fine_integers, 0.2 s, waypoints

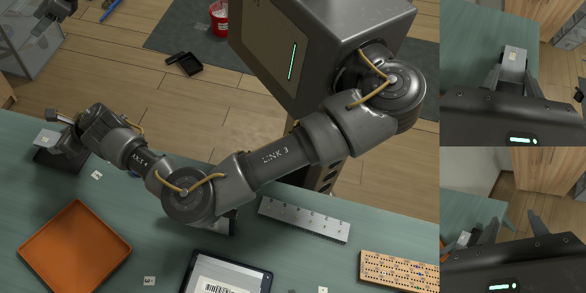R 534 -464 248, 72 -26 -64, -34 -94 0, 61. L 614 -205 88, 52 -56 -64, -74 -67 -1, 49. Base. Camera 535 496 905, -27 -49 -83, -87 50 -1
53441,-46419,24808,26778,-4684,12548,6089,61368,-20528,8787,23546,-10439,11039,4896,0,0,0

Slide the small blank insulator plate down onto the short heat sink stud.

53421,-46406,24822,26775,-4682,12551,6089,61189,-20892,6264,23481,-10533,11005,3958,1,0,3
